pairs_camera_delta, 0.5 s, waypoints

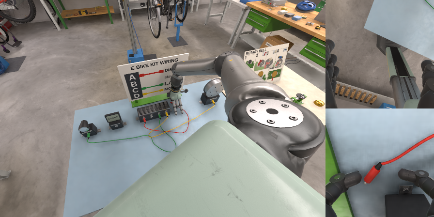R 81 -37 955, -2 59 81, 35 76 -55, 51, tips 0 -35 132, 23 102 129, 0 34 133, -23 100 132. L -400 121 213, 0 59 81, 78 -50 37, 126, tips 0 76 145, 23 -74 147, 0 -74 147, -23 -74 147. Base. Head -38 54. Camera 762, 0 -59 -81

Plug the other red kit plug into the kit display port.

R: position x=+0 y=+6 z=+6 grip=+1 thumb thumb_x=+0 thumb_y=+0 thumb_z=+0 index index_x=+0 index_y=+0 index_z=+0 middle middle_x=+0 middle_y=+0 middle_z=+0 ring ring_x=+0 ring_y=+4 ring_z=-4 | L: position x=+0 y=+0 z=+0 rotation rx=+0.1 ry=+0.0 rz=+0.0 | base forward=+0 left=+0 turn_left=+0.0
